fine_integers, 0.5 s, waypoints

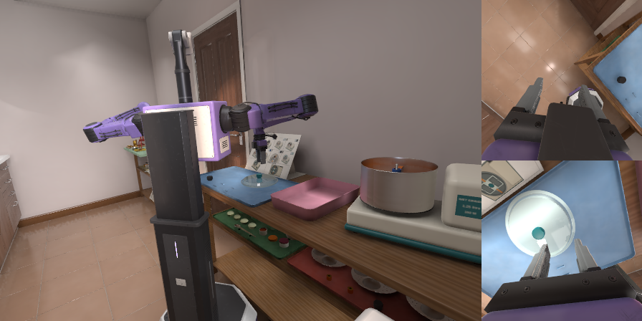R 386 -249 152, -1 -1 -100, -82 -57 1, 48. L 426 461 294, 34 0 -94, 0 -100 0, 72. Base. Camera -932 -547 463, 93 30 -22, 29 -96 -7
38627,-24908,15219,27702,-14471,-21,4848,42648,46060,29368,-30918,63,-5478,7206,0,0,0

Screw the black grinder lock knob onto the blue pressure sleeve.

43145,-3170,10363,30235,-8342,20,4848,42639,46068,29361,-30922,69,-5475,7206,-1,0,4
